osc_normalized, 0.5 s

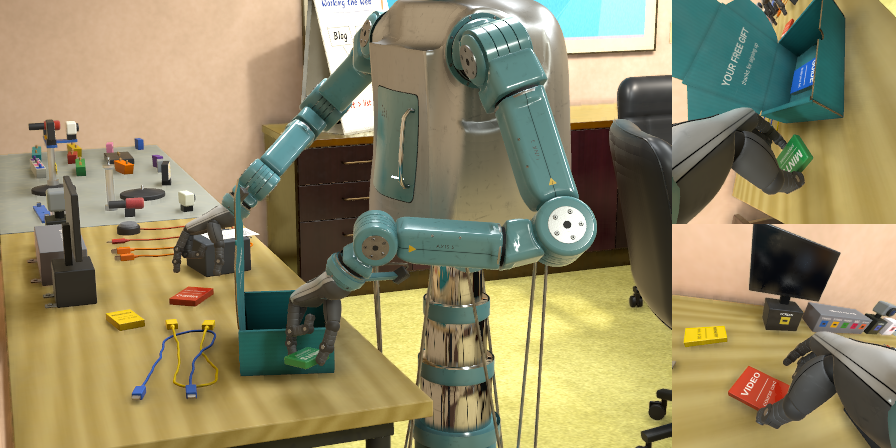R 436 -324 840, 25 34 -91, 81 -59 0, 51, tips 16 2 125, 15 91 126, 6 44 74. L 371 254 845, 24 17 -96, -56 83 0, 27, tips 15 -17 124, 15 -73 126, 6 -45 64. Base. Camera 802 1771 1416, -30 -93 -23, -95 31 -2

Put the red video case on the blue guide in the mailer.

[0.043, 0.047, -0.134, 0.000, 0.000, 0.007, -0.01, 0.000, 0.022, 0.000, 0.000, -0.024, 0.000, 0.000, 0.000, -0.007, 0.000, 0.000, 0.000, 0.000, 0.000, 0.000, 0.77, 0.000, 0.000, 0.000, 0.000, 0.000, 0.000, 0.000, 0.000, 0.000, 0.000, 0.000, 0.000]
